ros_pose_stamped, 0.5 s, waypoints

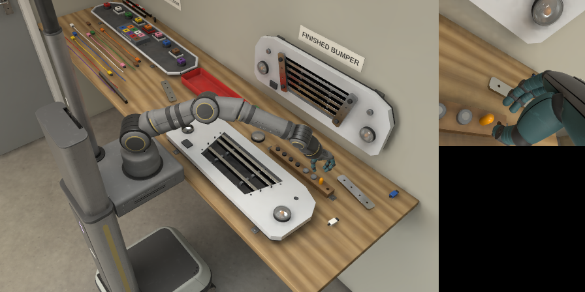R 544 -420 105, -1 1 -100, 88 -48 -1, 27, tips 12 20 104, 20 59 105, 5 60 105. Base. Camera -327 -948 1162, 44 56 -70, 79 -62 0
pose: {position: {x: 0.5436, y: -0.4200, z: 0.1054}, orientation: {x: -0.861, y: -0.509, z: 0.000, w: 0.006}}
gripper: {position: 0.0273}
thumb: {thumb_x: 0.0123, thumb_y: 0.0196, thumb_z: 0.1040}
index: {index_x: 0.0198, index_y: 0.0593, index_z: 0.1052}
middle: {middle_x: 0.0054, middle_y: 0.0597, middle_z: 0.1053}
base: {forward: 0.0000, left: 0.0000, turn_left: 0.000}

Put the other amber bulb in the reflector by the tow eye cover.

pose: {position: {x: 0.5561, y: -0.4309, z: 0.0501}, orientation: {x: -0.863, y: -0.505, z: -0.002, w: 0.002}}
gripper: {position: 0.0279}
thumb: {thumb_x: 0.0123, thumb_y: 0.0194, thumb_z: 0.1040}
index: {index_x: 0.0198, index_y: 0.0594, index_z: 0.1050}
middle: {middle_x: 0.0054, middle_y: 0.0598, middle_z: 0.1053}
base: {forward: 0.0001, left: -0.0001, turn_left: 0.000}
